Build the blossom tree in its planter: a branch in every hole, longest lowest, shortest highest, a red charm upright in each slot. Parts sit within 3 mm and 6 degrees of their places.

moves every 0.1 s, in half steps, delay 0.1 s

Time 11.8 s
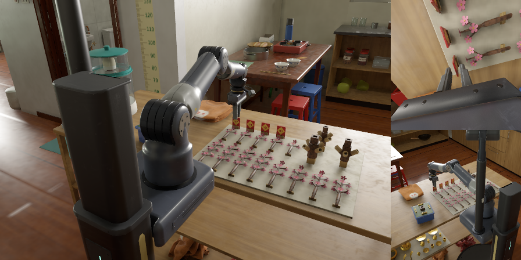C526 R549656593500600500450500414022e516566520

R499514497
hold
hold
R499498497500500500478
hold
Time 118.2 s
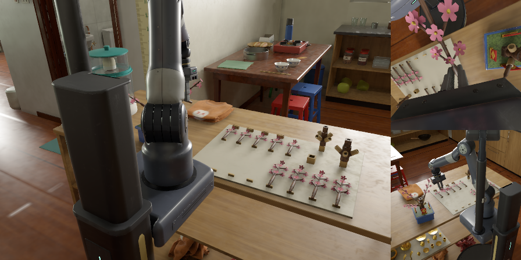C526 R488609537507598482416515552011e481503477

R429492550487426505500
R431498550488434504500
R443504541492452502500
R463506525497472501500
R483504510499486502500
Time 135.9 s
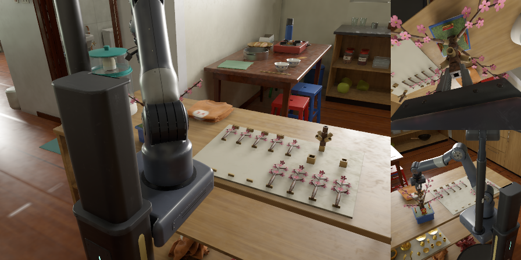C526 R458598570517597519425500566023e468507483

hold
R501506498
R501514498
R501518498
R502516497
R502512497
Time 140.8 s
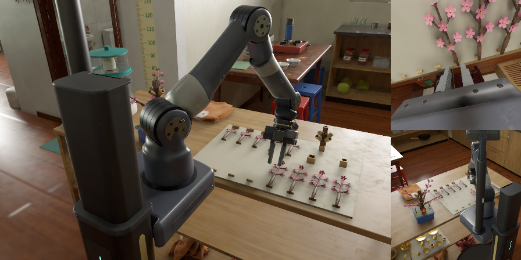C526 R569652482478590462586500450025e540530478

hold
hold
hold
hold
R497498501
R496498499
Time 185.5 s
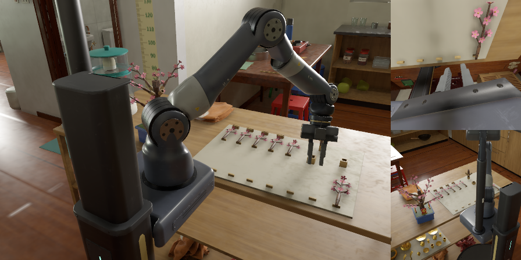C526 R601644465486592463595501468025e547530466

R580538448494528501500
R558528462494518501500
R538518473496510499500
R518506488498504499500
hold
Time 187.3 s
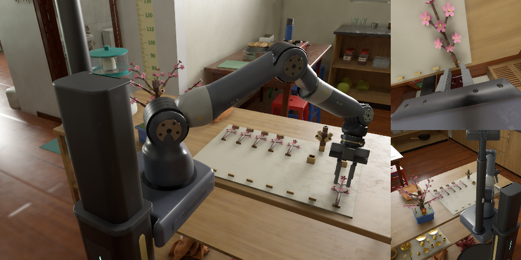C526 R616656453478590462587500450025e562553459

R493536493
R496532495
R499526497
R498522499
R497514501
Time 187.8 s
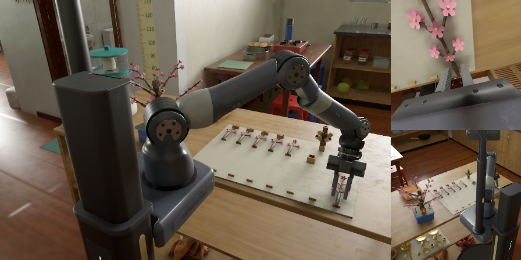C526 R615665451478590462587500450025e564559459

hold
hold
R498498499500502500475
hold
hold
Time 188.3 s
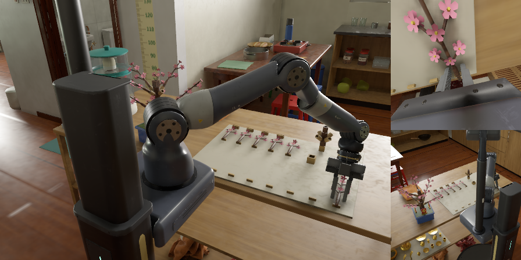C526 R615667451478590462586500450021e565560459

hold
hold
hold
R498478499
R497456501500498500500
R485442511501490498500
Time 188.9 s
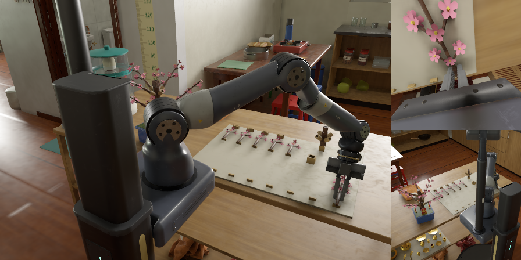C526 R615666451477590462586500449010e564559459

R467440526503476499500
R447440546507454497500
R428444562509432497500
R418444572511420498500
R418448572513420499500
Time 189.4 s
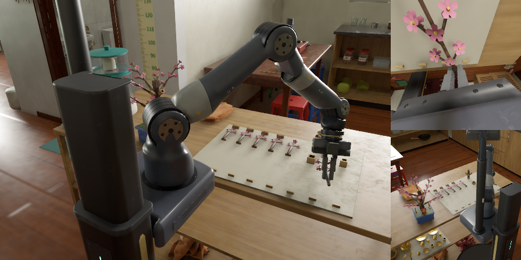C526 R604650460493592461598500482010e552536464

R418448572513420502500
R418450572513420506500
R417452574512420508500
R416452573512420508500
R416452573510420510500
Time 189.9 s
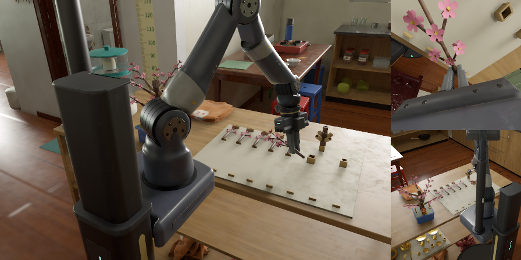C526 R584638479515596474587500550010e527514468

R416454573506420512500
R414454575505420513500
R413454573505418513500
R411452572503418514500
R412454571500420514500
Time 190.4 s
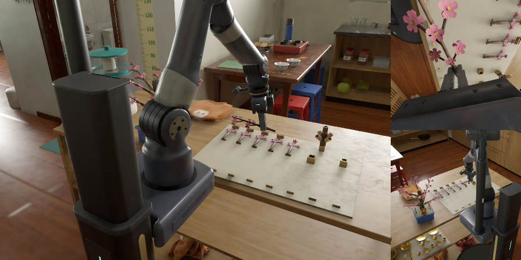C526 R558623502517599497518500598010e507503465

R414454572499420516500
R412454571497420515500
R411452569495418514500
R412454568494420513500
R413454569490420510500
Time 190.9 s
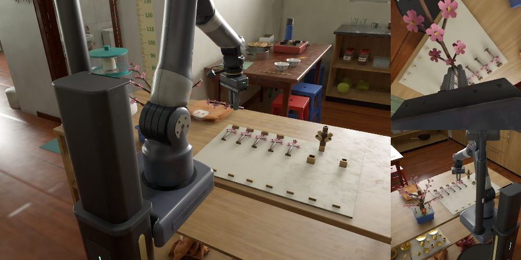C526 R534611521504600502444501583010e495500464

R413454569489418509500
R413456566489418509500
R413458566488420506500
R413458569488418504500
R416460566487420501500
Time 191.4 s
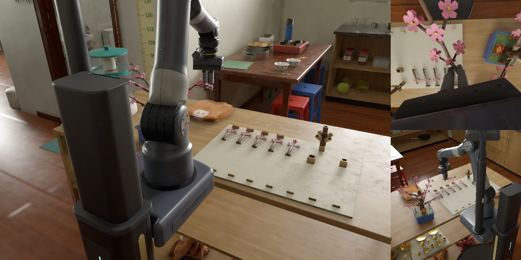C526 R510599539499600492402501520010e489501472

R418462565487420498500
R417464567488420496500
R421472565491426496500
R426480561492432494500
R445492545493450495500
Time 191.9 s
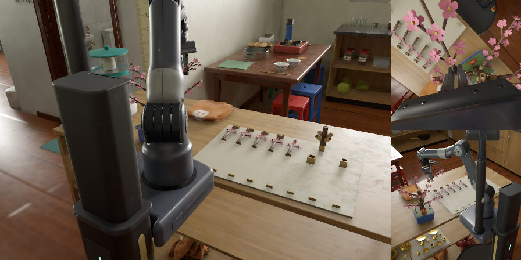C526 R487589559511598483416500446010e480508487

R465502529497468498500
R485504514500484500500
hold
hold
hold
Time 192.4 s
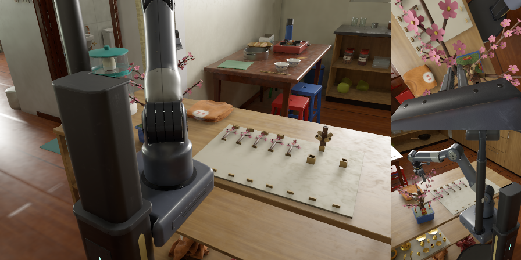C526 R478588566518597484434500425010e475513493

hold
hold
R503498495
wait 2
R502498497
hold
R501500496
R495512487
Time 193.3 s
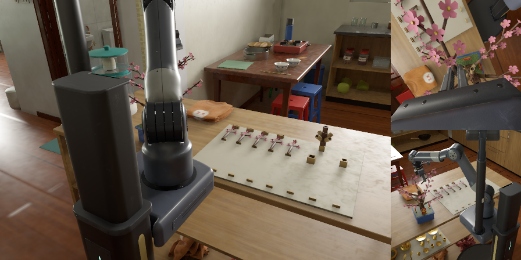C526 R479588566518597484434500425010e475512493

R488524475
R485534463498500499500
R482540459
R483538461
R486530471
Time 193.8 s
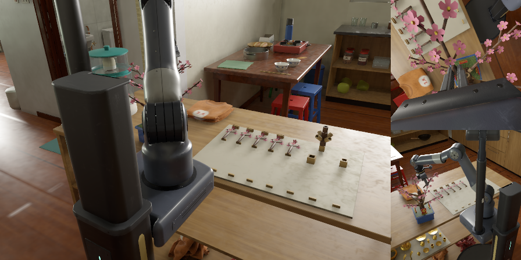C526 R475596559518597483434500425010e473510489

R489520488
R489514502
R490512508
R489512509
R490510508
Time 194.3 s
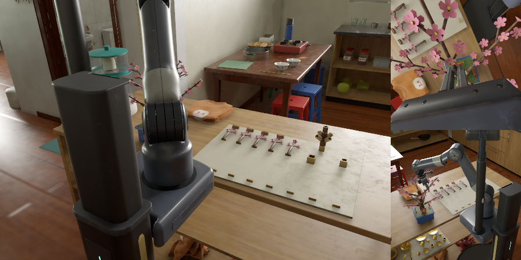C526 R471602557518597483434500425010e472511490

R491510506
R495506504
hold
hold
hold
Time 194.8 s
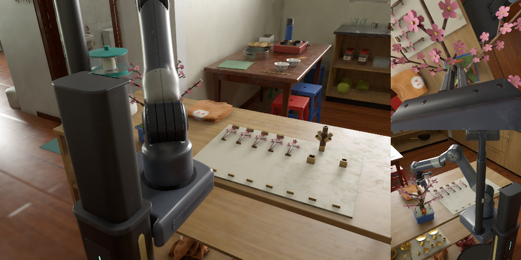C526 R469605559518597483434500425010e471512492

R498502499
R496508502
R494508505
R495504504
hold
hold
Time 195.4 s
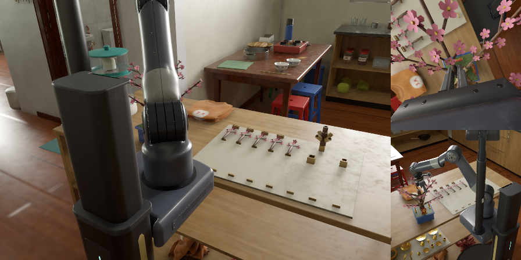C526 R468606560518597483434500425010e470514494

R501500498500500500515
hold
hold
hold
hold
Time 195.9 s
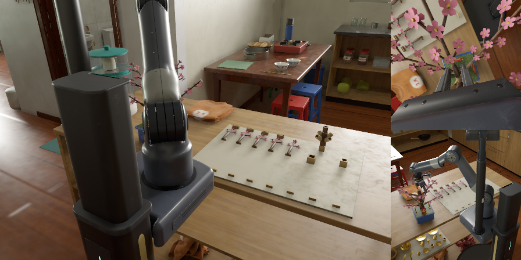C526 R468606560519597483434500425025e470514494

hold
R496480502
R492460504500500500512
R495448504
R502442504
R528434498502504501500
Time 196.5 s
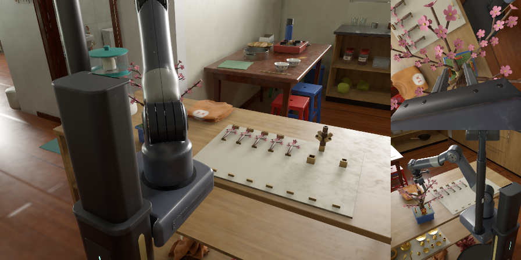C526 R467599561519597483434500425037e470513493

R557428488503508502500
R577418483502512504500
R586416481502514504500
R597428482505516503500
R607448479507520505500
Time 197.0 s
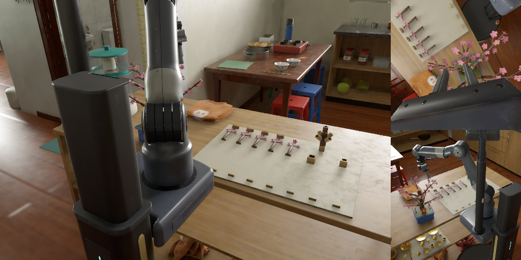C526 R485577558514598484427499432037e477507485

R612478478507526505500
R620502478508530506500
R619520480511532505500
R613532481511532505500
R611542480511532505500
